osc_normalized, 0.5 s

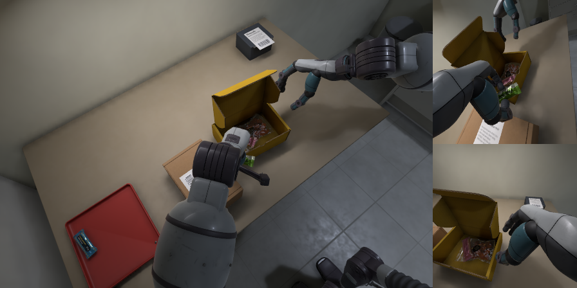R 680 -124 148, 7 50 -86, 98 -19 -3, 61, tips 22 17 153, 30 99 155, 6 99 155. L 621 136 113, -1 0 -100, -63 78 1, 15, tips 24 -33 134, 26 -81 136, 9 -55 82. Base. Camera 413 335 776, 38 -24 -89, -61 -79 -4

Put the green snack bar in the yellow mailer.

[0.000, 0.000, 0.000, 0.000, 0.000, 0.000, -0.03, 0.000, 0.000, 0.000, 0.000, 0.000, 0.000, 0.000, 0.000, 0.000, 0.230, -0.641, -0.097, 0.002, 0.003, -0.002, 0.82, 0.000, 0.000, 0.000, 0.000, 0.000, 0.000, 0.000, 0.000, 0.000, 0.000, 0.000, 0.000]
